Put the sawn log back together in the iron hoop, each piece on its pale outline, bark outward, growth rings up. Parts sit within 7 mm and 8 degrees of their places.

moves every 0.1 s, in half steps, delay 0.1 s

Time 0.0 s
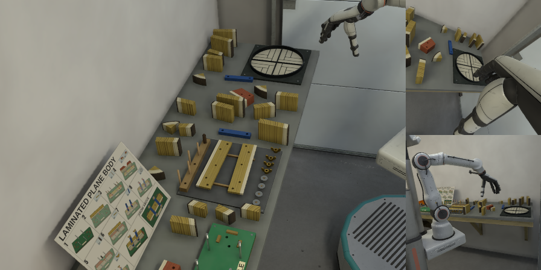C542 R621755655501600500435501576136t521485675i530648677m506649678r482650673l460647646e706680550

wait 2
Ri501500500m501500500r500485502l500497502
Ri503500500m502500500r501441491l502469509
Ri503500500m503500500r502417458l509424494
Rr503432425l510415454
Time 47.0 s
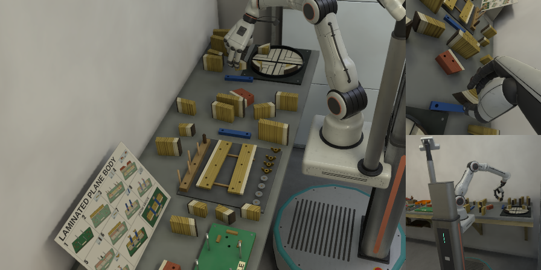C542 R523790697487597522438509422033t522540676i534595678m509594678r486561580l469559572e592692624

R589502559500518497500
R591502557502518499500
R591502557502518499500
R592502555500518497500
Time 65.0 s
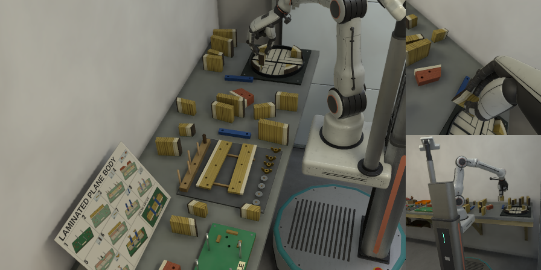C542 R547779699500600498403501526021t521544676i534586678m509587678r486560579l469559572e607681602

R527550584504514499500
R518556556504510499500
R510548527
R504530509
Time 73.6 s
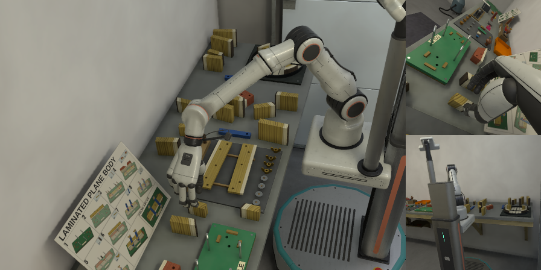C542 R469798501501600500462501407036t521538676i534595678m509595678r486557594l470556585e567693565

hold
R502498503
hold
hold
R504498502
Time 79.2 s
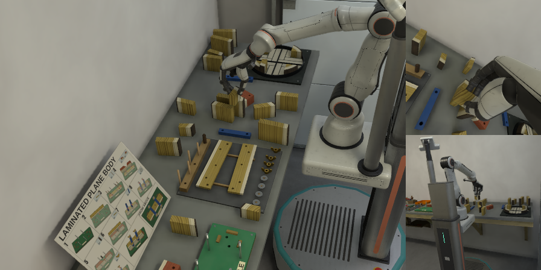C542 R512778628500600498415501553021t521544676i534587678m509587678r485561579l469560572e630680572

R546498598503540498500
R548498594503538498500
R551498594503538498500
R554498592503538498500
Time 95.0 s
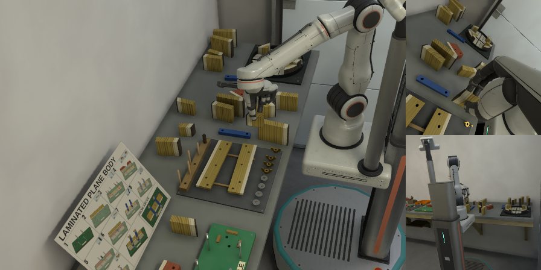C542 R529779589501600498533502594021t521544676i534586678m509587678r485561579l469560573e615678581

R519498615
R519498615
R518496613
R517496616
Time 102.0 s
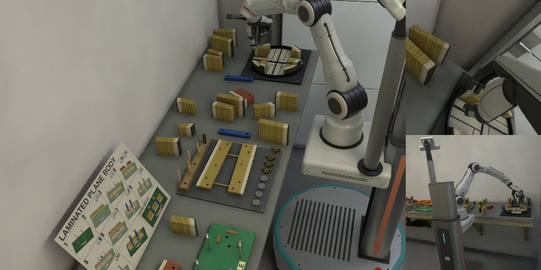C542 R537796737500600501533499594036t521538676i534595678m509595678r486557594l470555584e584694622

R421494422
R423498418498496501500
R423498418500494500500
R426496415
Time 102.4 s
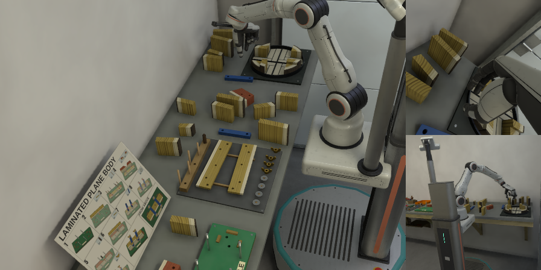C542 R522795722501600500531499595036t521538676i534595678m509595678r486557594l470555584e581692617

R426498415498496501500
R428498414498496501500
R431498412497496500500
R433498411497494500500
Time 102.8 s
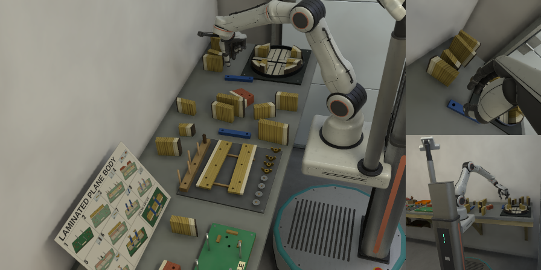C542 R506795703501600501528498596036t521538676i534595678m509595678r486557594l470555584e577691610

R434498412
R437498410498496501500
R437498407497494502500
R439498406
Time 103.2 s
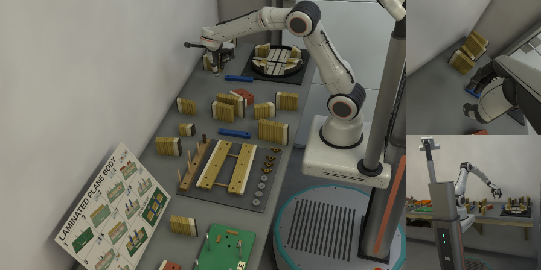C542 R492794684501600501525498597036t521538676i534595678m509595678r486557594l470555584e572692603

R442498406497496500500
R442500403497494500500
R445500404498494501500
R448498402498496501500
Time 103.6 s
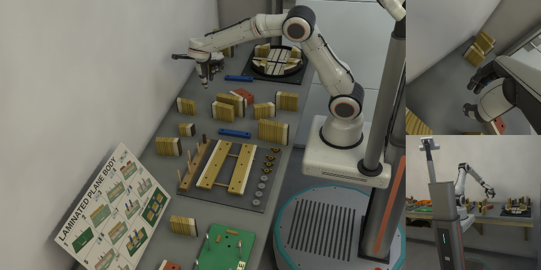C542 R479794663501600501522499598036t521538676i534595678m509595678r486557594l470555584e567693597

R451496402498496501500
R453498401497494500500
R454498400497494500500
R458500397498496501500
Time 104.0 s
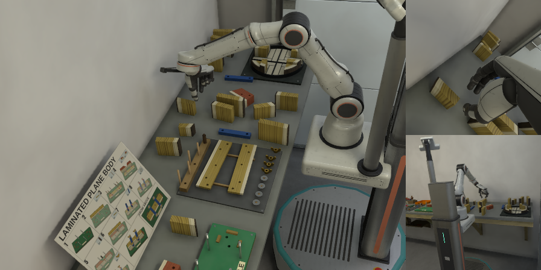C542 R467794639501600501518499598036t521538676i534595678m509595678r486557594l470555584e561696588

R460502398498496501500
R464504403498494501500
R469508414
R480512438
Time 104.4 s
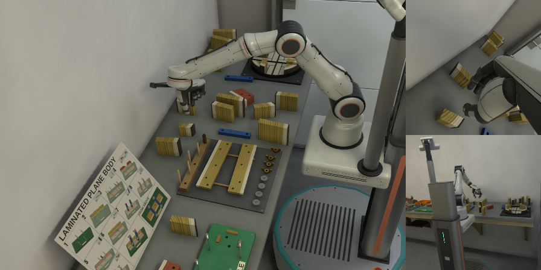C542 R459795619501600502515498599036t521538676i534595678m509595678r486557594l470555584e557698582

R489516461497498500500
R497510485
R500502497
hold
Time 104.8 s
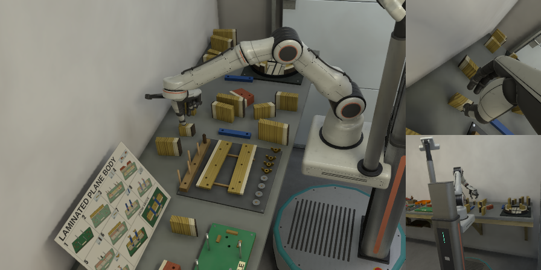C542 R456798609502600501514499599036t521538676i534595678m509595678r486557594l470555584e554701578

hold
hold
hold
R504498502
R505498504
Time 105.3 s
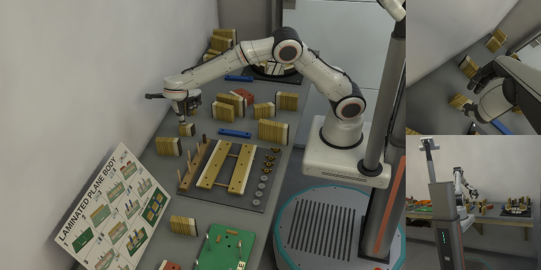C542 R456798609501600501514499599036t521538676i534595678m509595678r486557594l470555584e554701578

hold
hold
hold
R502510503
R502522503
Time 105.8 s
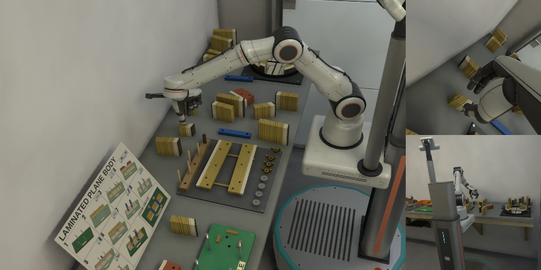C542 R456798609501600501514499599036t521538676i534595678m509595678r486557594l470555584e554701579

R504534502498498501500
R503538500
R504534502
R503524500
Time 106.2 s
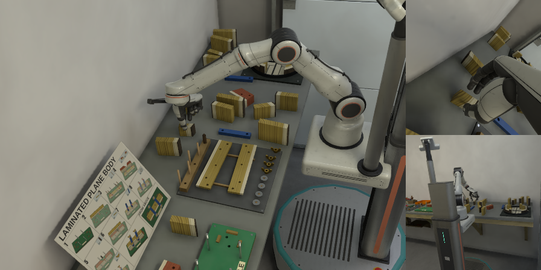C542 R456806609501600500513500599036t521538676i534595678m509595678r486557594l470555584e552702579

R503510500
R503502500
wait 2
Rt500505500i500494500m500494500
Rt500511500i500489500m500489500
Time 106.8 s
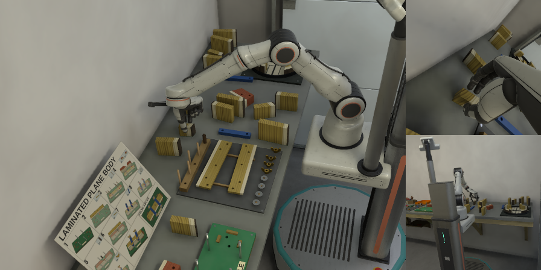C542 R456808609501600500513500599036t521538676i534595678m509595678r486557594l470555584e552703579

Rt500511500i500489500m500489500
Rt500504500i500494500m500495500
Rt501503499i499498499m500499499
Rt501508497i499497498m500497497r500500497l500500497
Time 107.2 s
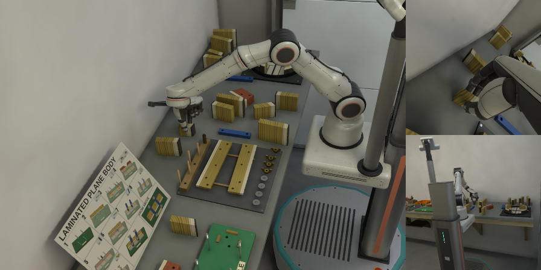C542 R456808609501600500513500599022t521543677i534586679m509587679r486557594l470555584e552703579

Rt501513496i499495498m500495497r500500496l501500496
Ri499494498r500500496l501501496
R501488502t501513497i499493498m500494498r500500496l501501496
R502472503t501512497r500500496
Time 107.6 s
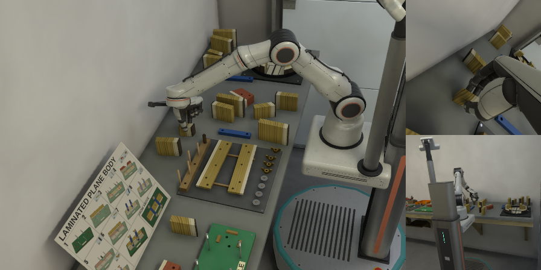C542 R456808609501600500513500599021t521544676i534587678m509587678r486557590l470556580e552703579

R504448509500498500500r500501496l501501497
R511428522500496500500r500501496l500501497
R519420543500490500500
R529432568500484500500r500501496l500501497
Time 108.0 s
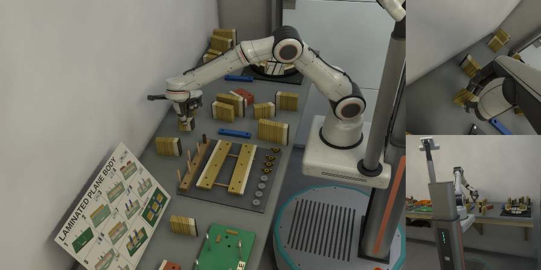C542 R457796613501600500510500599021t521544676i534587678m509587678r486558585l470558576e558697581

R541448587500478500500
R548466594501476502500r500501497l500501498
R554480594501476502500
R559490591500478500500r499502498l500501499
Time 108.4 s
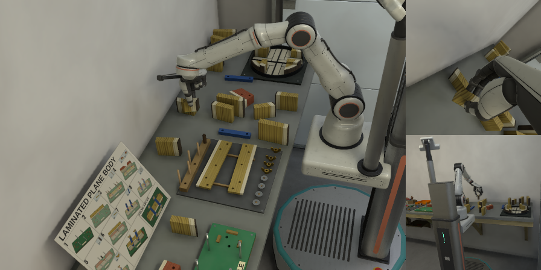C542 R466787631501600500494500600021t521544676i534587678m509587678r486559581l469559573e572689587

R566492591503478500500
R571494587503476500500
R574494585501476502500
R574496582501478502500
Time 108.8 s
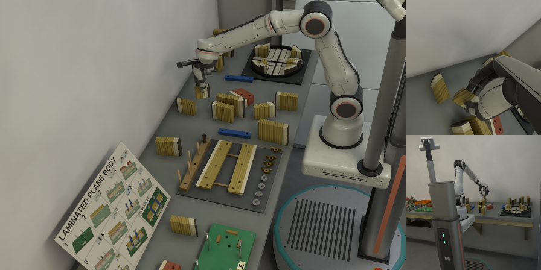C542 R479786650501600500476500597021t521544676i534587678m509587678r486560580l469560572e586683590

R576496578503478500500
R578496577503478500500
R580494576500480500500
R581494575500480500500
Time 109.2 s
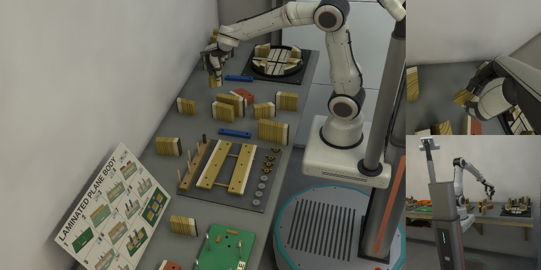C542 R495785668500600500459500591021t521544676i534587678m509587678r486560580l469560572e596681591

R580494570503480500500
R577496565503480500500
R571496560502482499500
R566496553502486499500
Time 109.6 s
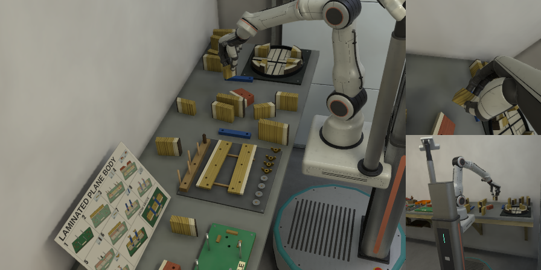C542 R509785681500600500447500585021t521544676i534587678m509587678r486560580l469560572e601680591

R561496550503486500500
R558496547502486499500
R561496547502486499500
R562496549500484500500
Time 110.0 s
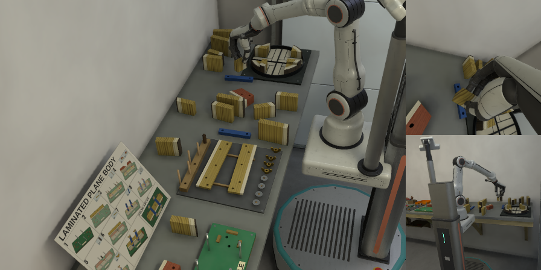C542 R524784694500600500437500578021t521544676i534587678m509587678r486560580l469560572e604680594

R566498551500484500500
R571498557502482499500
R579496561502480499500
R584498565499480498500t502512497r500501499
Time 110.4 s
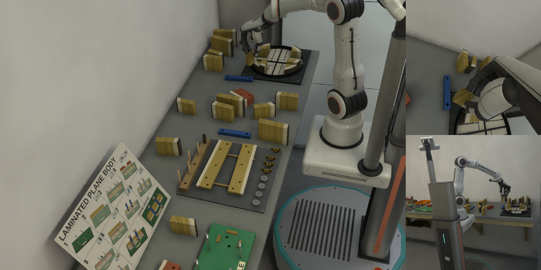C542 R539784706500600500427500569021t521544676i534587678m509587678r486560580l469560572e605681600

R584498568500480500500
R585498569502478499500
R584496568502478499500
R585498569499478498500
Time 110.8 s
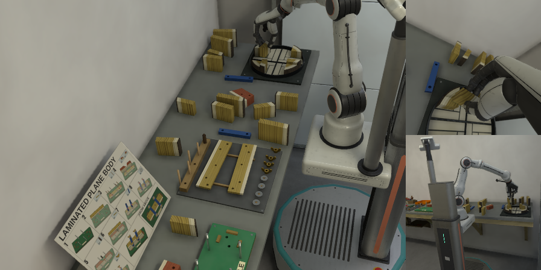C542 R554784719500600500419500558021t522544676i534587678m509587678r486561579l469560572e607683610

R583502571499478498500
R582508572502478499500
R575514569502480499500
R567522562500482500500
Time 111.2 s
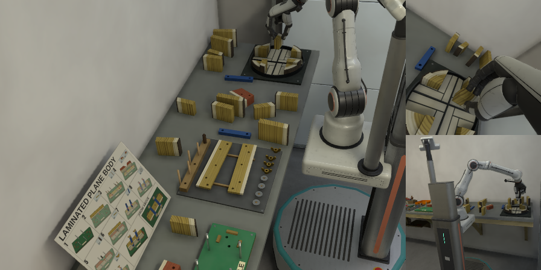C542 R574785737500600500409500541021t522544676i534587678m509587678r486561579l469560572e612694631

R548528546500486500500
R528530524
R510522507502498499500
R503508500
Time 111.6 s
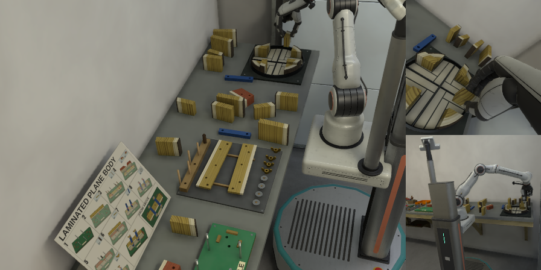C542 R583790746499600499406500534021t522544676i534587678m509587678r486561579l469560572e614701640

hold
hold
R498498497
R499508498
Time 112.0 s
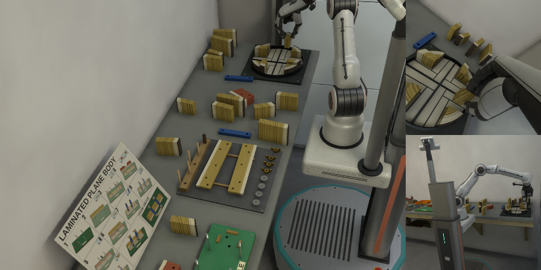C542 R583792747500600500406500533021t522544676i534587678m509587678r486561579l469560572e615701640

R500526497500498500500
R502544499
R502554499
R507548500
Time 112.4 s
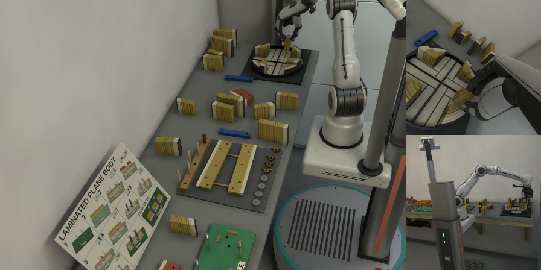C542 R583797747500600500405500533021t522544676i534587678m509587678r486561579l469560572e615703642

R513532501
R513514501
hold
hold
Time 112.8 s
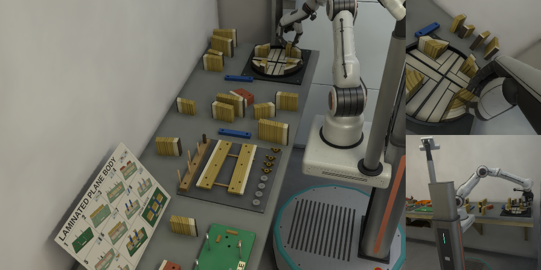C542 R585805747500600500405500533021t522544676i534587678m509587678r486561579l469560572e616705644

hold
hold
hold
R499498496
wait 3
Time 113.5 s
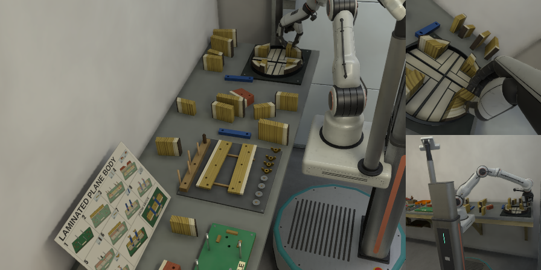C542 R585805747500600500405500533021t522544676i534587678m509587678r486561579l469560572e615705644

Rt501506498i499497499m499497499
Rt500501500i500499500m500499500
Rt500499500i500501500m500501500
Rt500499500i500502500m500502500
Rt500498500i500502500m500503500
